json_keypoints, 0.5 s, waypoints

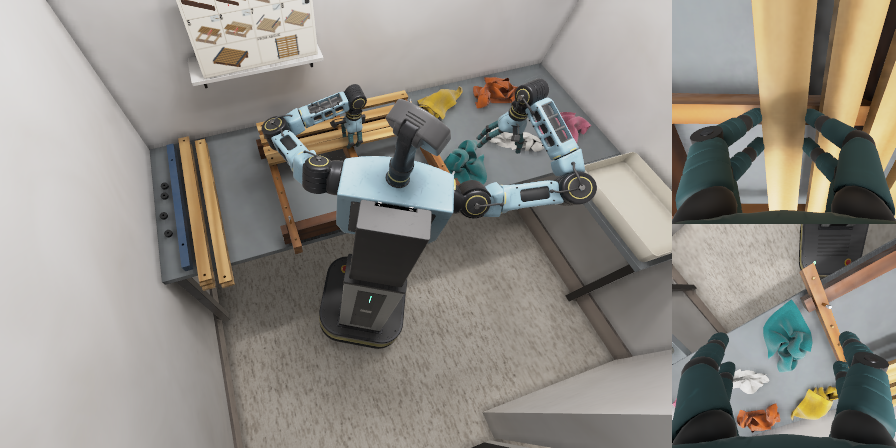R 362 -350 315, 0 0 -100, 0 100 0, 112, tips 19 -66 131, 19 66 131, -19 66 131, -19 -66 131. L 431 176 145, -1 2 -100, 88 47 0, 39, tips 18 27 130, 19 -28 131, -19 -28 131, -19 27 131. Base. Camera -550 83 1245, 47 7 -88, 17 -98 2
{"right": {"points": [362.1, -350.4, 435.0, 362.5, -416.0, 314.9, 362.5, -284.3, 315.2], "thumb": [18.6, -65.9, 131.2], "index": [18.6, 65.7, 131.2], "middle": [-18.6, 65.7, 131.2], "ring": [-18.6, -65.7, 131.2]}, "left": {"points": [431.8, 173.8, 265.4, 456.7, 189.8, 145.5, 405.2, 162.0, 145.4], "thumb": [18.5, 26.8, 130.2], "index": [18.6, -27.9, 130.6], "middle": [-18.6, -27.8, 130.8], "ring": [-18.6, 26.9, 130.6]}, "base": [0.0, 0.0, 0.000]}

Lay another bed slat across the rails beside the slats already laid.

{"right": {"points": [362.1, -350.1, 435.0, 362.5, -415.8, 315.0, 362.5, -284.1, 315.1]}, "left": {"points": [431.1, 174.3, 261.5, 449.8, 186.4, 141.6, 411.7, 166.0, 141.4], "thumb": [18.5, 6.7, 124.2], "index": [18.6, 5.1, 117.6], "middle": [-18.6, 5.2, 117.8], "ring": [-18.6, -4.1, 118.5]}}
